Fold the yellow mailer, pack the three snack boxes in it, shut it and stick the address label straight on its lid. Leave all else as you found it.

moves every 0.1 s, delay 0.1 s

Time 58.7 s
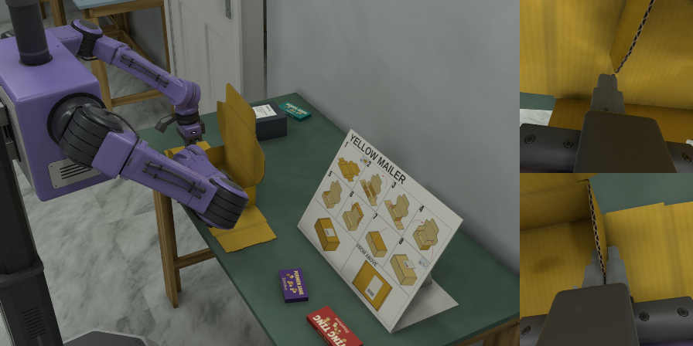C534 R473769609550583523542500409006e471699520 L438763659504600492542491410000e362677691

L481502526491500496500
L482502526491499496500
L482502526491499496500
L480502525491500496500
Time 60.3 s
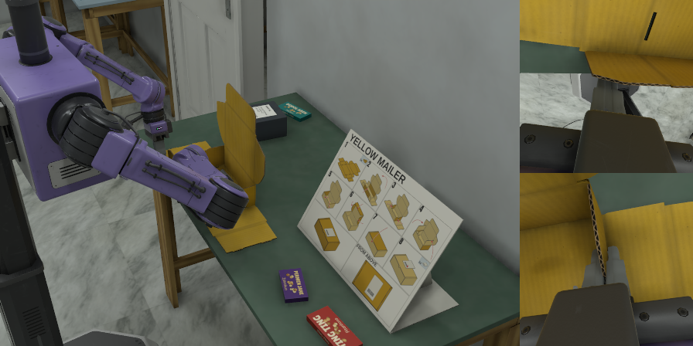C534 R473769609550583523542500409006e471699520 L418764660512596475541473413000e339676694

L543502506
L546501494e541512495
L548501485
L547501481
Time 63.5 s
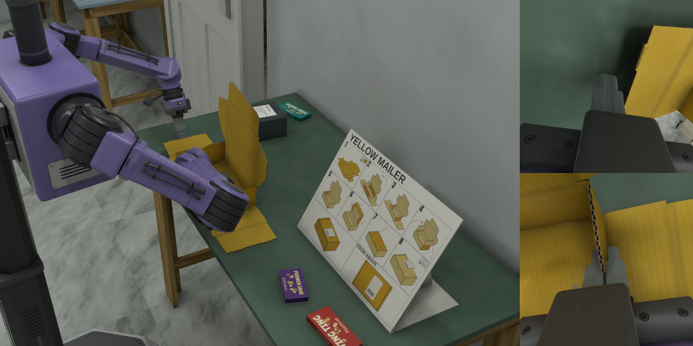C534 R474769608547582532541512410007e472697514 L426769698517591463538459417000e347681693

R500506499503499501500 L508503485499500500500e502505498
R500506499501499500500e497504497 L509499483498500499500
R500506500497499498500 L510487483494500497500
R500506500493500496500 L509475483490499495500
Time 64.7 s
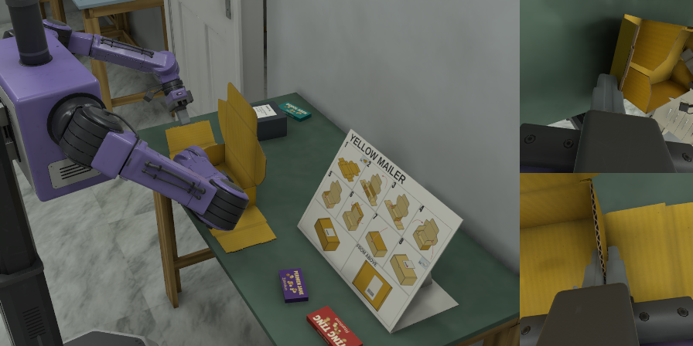C534 R474769608550583525543502410007e471698518 L434752683533580449534440428000e340677694

hold
L501500500
hold
L501500500500500500540
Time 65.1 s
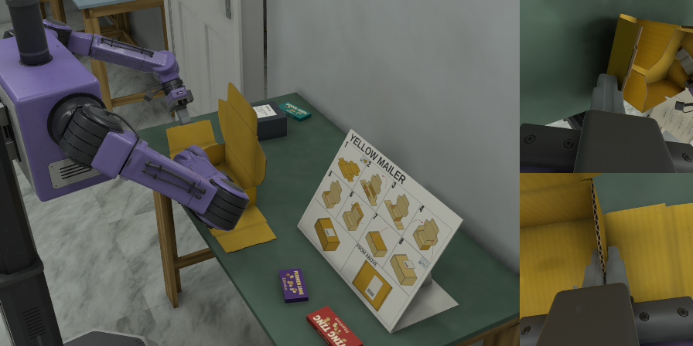C534 R474769608550583525543501410007e471698518 L435752683534579448533439428000e340677694

L501500500500500500540
L501500500500500500540
L501500500500500500513
hold
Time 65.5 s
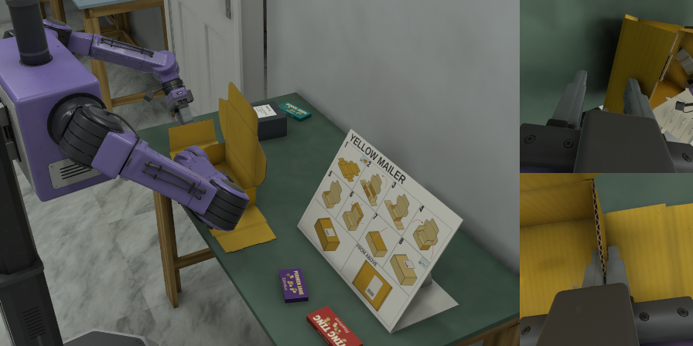C534 R474769608549583526544502410007e471698518 L435752683534579448533439428046e340677694

hold
L502501499499499499500
L507504489496497495500
L514507478493495491500e495513496
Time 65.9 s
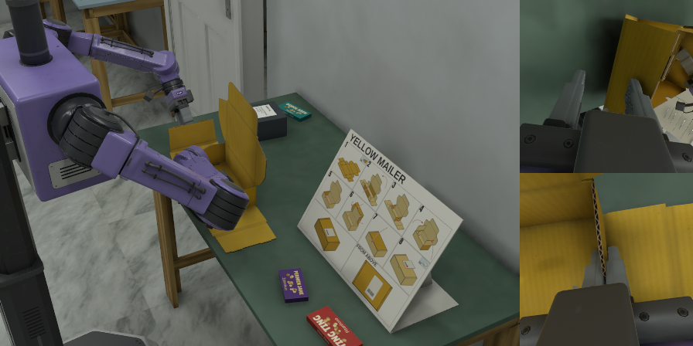C534 R474769608550583525544502410007e471698518 L435752683534579449533439428049e340677694

L520508467492493488500
L523506462493492487500
L525503461496491488500
L524500461500490489500
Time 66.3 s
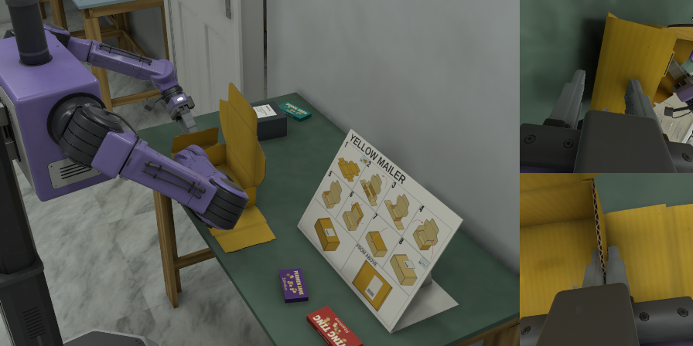C534 R474769609550583524543501410007e471699519 L439754675545571446530431434049e339681693

L524499462505490491500
L523499463509490493500
L521503465513492496500e511495502
L519507469516493498500e516495502
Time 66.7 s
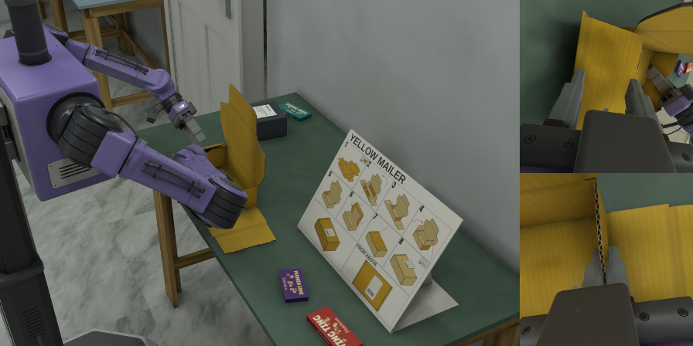C534 R474769608551583522542499409007e471699519 L445753666557568455531431434050e338680693

R499506504 L515511475518495500500
R499506504 L513515479519496501500
R499506505502499500500 L512518483519497502500
L512520485519497503500
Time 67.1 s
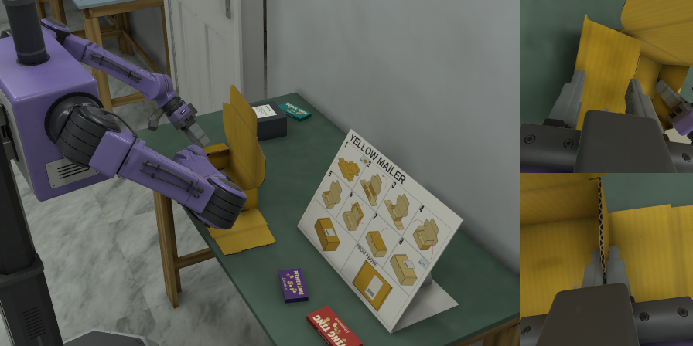C534 R474769607551583522541498409007e471698519 L448751662560576475535447423050e341677694

L512522487519497503500
L512524489519498503500
R503503501500500501500 L504503502499500500500
L503502503493501500500
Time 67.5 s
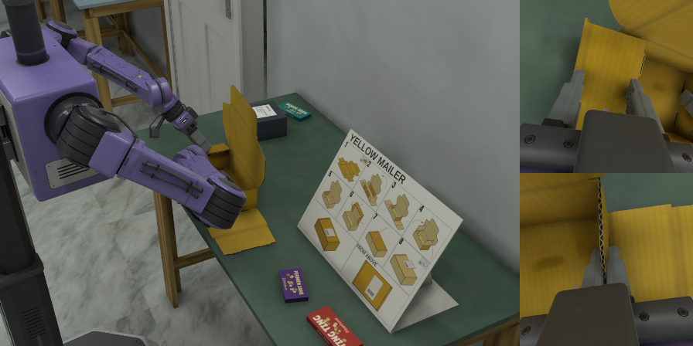C534 R474769607551583522541499409007e471698519 L449752660557582499541471413051e346679693

L503502504
R503503502
L502503500
R500503502 L501503500498500499500
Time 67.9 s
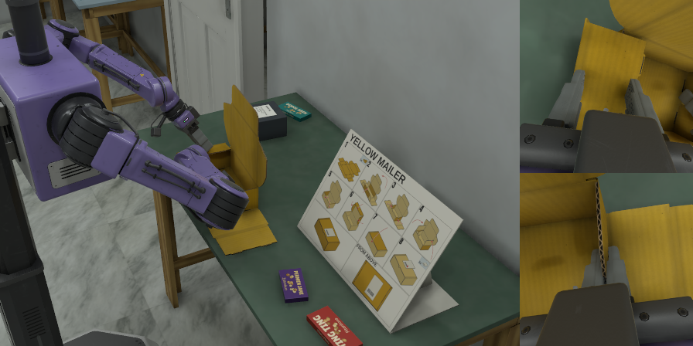C534 R475769607551583521541498409007e471698519 L449752661557582495540467414050e345678694

hold
hold
R500505503 L498495510496501500500
R500506503 L496489520492503500500
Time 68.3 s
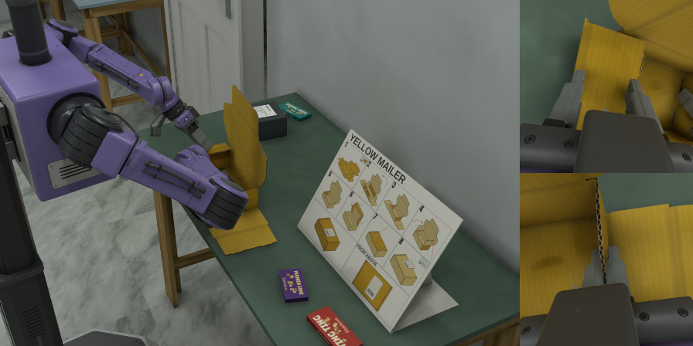C534 R475769607551583521541498409007e471698519 L449751661558581494540466415050e345678694

L494488528486505501500
L495491531482508501500
R499506500 L497497531479509501500e491497500
L497501530477510501500
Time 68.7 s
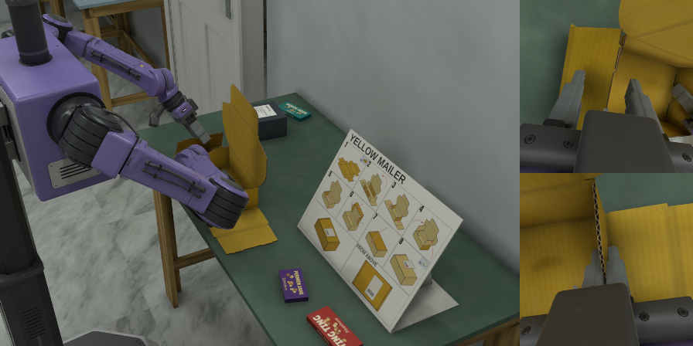C534 R475769608551583522541499409007e471698519 L447748666556581483536457417050e341673695

L495505528477510502500
R500506500 L492509524476511504500
L490513522477512505500
L488516520477513506500
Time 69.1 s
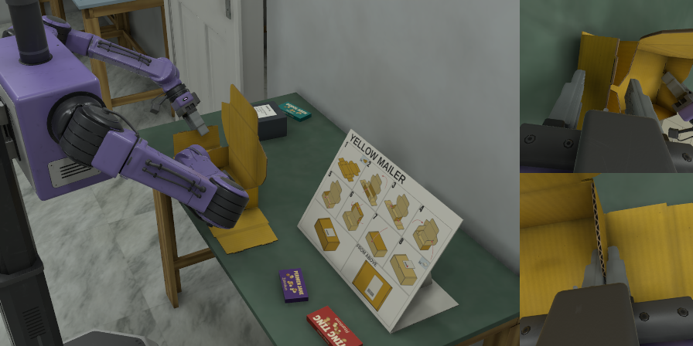C534 R475769608551583522541499409007e471698519 L446750675551576459530440426050e341675694

L489519517480512506500
L490520514484511505500
L493515509489508504500
hold
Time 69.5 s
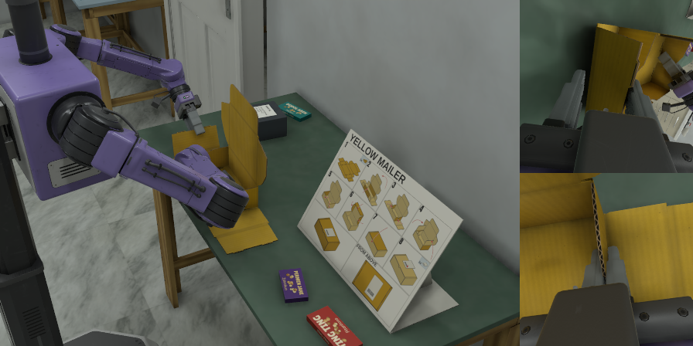C534 R475769608551583522541499409007e471698519 L442755681539568438526427437050e348681692

L499505503
hold
hold
hold
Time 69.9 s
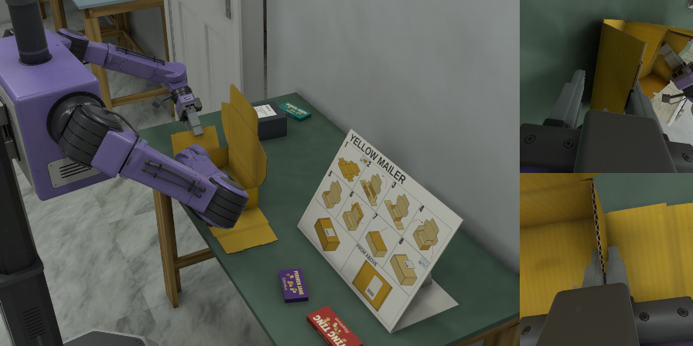C534 R475769608551583522541499409007e471698519 L441757682535565433524424440050e352684691

hold
L500489502
L498479505
L493480512500500501500
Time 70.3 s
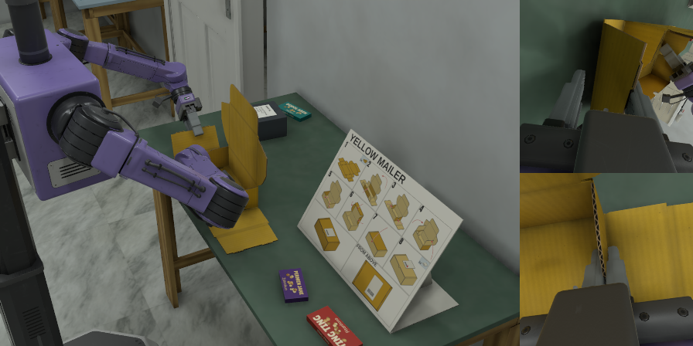C534 R475769608551583522541499409007e471698519 L441756682535565433525424440050e352683691

L488491517499501502500
L488510515498502503500
L491524510498503504500e513514494
L496531503498503504500
